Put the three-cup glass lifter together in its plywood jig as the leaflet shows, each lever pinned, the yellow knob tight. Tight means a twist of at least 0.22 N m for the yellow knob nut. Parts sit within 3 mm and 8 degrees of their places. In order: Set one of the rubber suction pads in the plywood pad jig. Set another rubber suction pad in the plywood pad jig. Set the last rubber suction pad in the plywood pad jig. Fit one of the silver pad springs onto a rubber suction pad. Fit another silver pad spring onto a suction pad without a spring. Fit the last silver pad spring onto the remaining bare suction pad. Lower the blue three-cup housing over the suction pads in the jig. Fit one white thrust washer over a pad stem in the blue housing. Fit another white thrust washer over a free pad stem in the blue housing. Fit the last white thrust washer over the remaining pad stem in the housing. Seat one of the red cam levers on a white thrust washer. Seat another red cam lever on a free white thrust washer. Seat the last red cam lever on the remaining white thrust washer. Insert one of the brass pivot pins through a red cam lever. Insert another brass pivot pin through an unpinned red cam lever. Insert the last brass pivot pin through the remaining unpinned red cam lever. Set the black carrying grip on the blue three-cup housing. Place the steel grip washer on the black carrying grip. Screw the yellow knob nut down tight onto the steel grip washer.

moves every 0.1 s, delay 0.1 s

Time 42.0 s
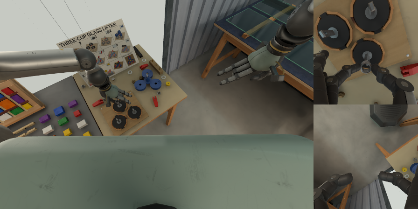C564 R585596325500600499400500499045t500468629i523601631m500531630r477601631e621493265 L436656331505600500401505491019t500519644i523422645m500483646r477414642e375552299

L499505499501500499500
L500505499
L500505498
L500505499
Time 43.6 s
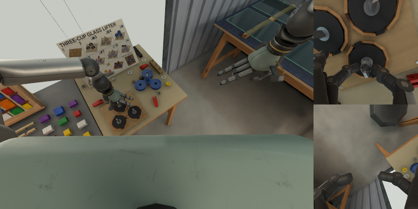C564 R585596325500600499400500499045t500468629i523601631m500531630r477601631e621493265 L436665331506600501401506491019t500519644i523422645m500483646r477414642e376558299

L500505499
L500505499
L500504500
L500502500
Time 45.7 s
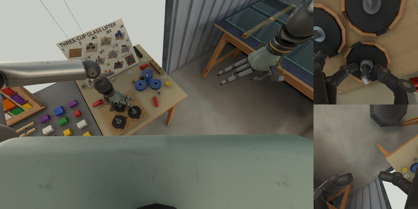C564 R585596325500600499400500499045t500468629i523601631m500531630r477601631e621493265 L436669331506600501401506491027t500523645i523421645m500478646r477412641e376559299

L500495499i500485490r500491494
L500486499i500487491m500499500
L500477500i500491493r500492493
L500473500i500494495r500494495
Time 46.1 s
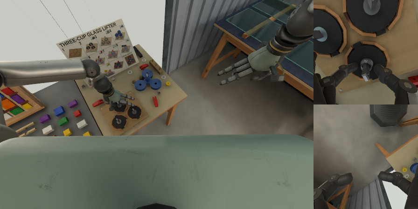C564 R585596325500600499400500499045t500468629i523601631m500531630r477601631e621493265 L436667331506600501401506491030t500525645i523406636m500477646r477405636e376558299

L507472507t500503500i500497497m500497500r500494495
L517475516
L528483522
L539495520499500501500
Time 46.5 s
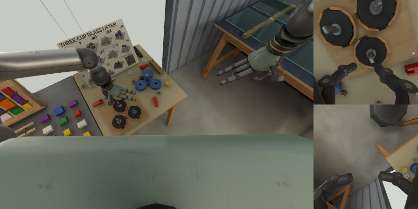C564 R586596325500600499400500499045t500468629i523601631m500531630r477601631e621493266 L440655335506600501401506491035t500527645i523398630m500475646r477398630e377553301

L545502516i500499500e543503532
L548504514e543504528
L548505514e545506525
L546506513
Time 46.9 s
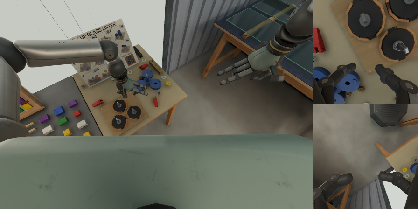C564 R585597325500600499400500499045t500468629i523601631m500531630r477601631e621492265 L456654342505600500401505491037t500528645i523397629m500474646r477398629e394554313

L547505514
L546505514
L546506514
L547506514
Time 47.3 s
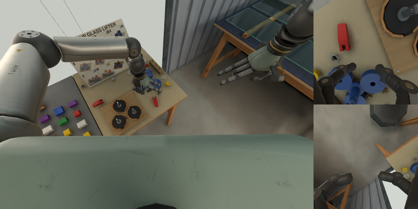C564 R585596325500600499400500499045t500468629i523601631m500531630r477601631e620492265 L477657349505600500401505491037t500528645i523397629m500474646r477398629e414558321

L543507512
L535510510
L522513507
L510516503e520507499
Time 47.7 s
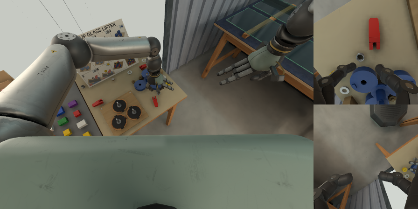C564 R585597324500600499400500499045t500468629i523601631m500531630r477601631e620492265 L498661355505600500401505491037t500528645i523397629m500474646r477398629e434561324

L501513500
L499505499
hold
hold
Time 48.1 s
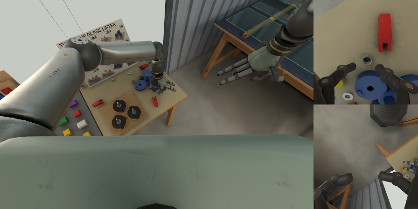C564 R585596324500600499400500499045t500468629i523601631m500531630r477601631e620492265 L501667356505600500401505491037t500528645i523397629m500474646r477398629e438564323

hold
L499500499
L498503498
L498505498
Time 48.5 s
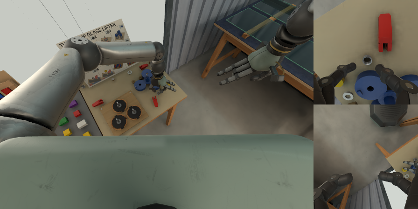C564 R585597324500600499400500499045t500468629i523601631m500531631r477601631e620492265 L501667356505600500401505491037t500528645i523397629m500474646r477398629e438564323

L499505498
L499505498
L499504498
L499504498
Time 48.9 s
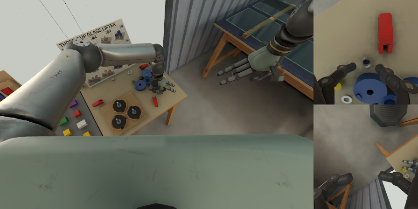C564 R585596324500600499400500499045t500468629i523601631m500531630r477601631e620492265 L500669356505600500401505491037t500528645i523397629m500474646r477398629e439565323

L499504499
L499504499
L499504499
L499504499
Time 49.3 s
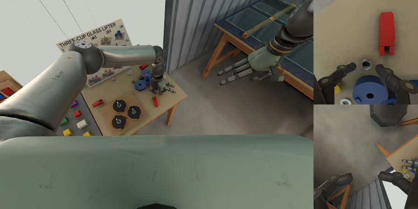C564 R585597324500600499400500499045t500468629i523601631m500531630r477601631e620492265 L501671356505600500401505491037t500528645i523397629m500474646r477398629e439566323

L499504499
L499504499
L499504498
L499499499
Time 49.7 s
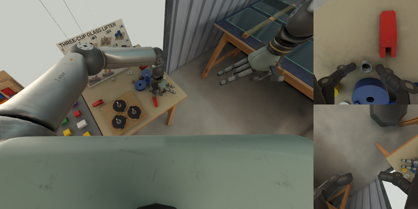C564 R585597324500600499400500499045t500468629i523601631m500531630r477601631e620492265 L501673356505600500401505491037t500528645i523397629m500474646r477398629e440568322

hold
hold
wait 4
L499499498t500497500m500504500
Lt500493500m500507500
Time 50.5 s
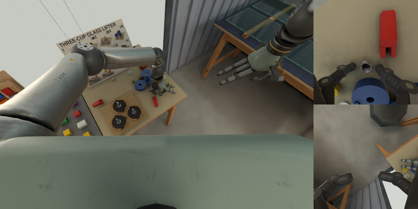C564 R585597324500600499400500499045t500468629i523601631m500531630r477601631e620492265 L501673356505600500401505491037t500528645i523397629m500474646r477398629e440568322

Lt500490500m500510500
Lt500498500i500501501m500503499
Lt500495499i500504503m500508498r500503502
Lt500499500i500500499m500502500r500500499
